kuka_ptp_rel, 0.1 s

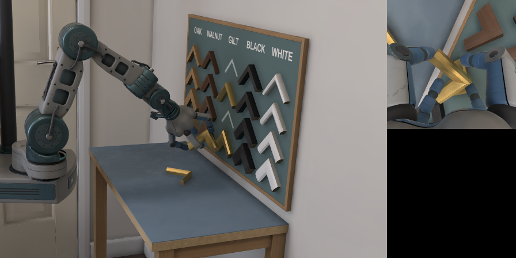R joints 67 -84 12 120 -19 1 18, 575 95 129, 57 51 -65, 78 -7 63, 84, tips 0 -51 157, 34 0 154, 0 53 158, -33 0 154. Torso joints 461. Base. Camera 406 -1628 641, 9 96 -27, 100 -7 5

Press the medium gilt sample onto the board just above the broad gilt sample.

PTP_REL {A1 0.24, A2 -2.00, A3 -0.43, A4 2.22, A5 2.50, A6 -5.64, A7 2.16}
GRIP(70.0)
